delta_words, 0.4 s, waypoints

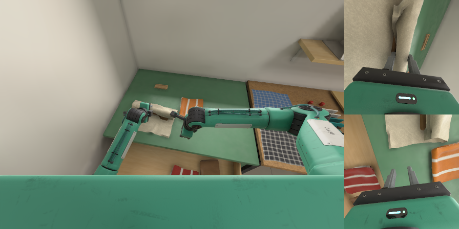R 58 651 335, -20 96 18, 23 -13 96, 34. L -142 679 511, 18 68 71, 16 -74 66, 36. Base. Head 0 55. Camera 1504, 0 82 57, 100 0 0

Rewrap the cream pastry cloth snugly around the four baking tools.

R right 0 L up 1 tipaway 0 close 5 B500500501
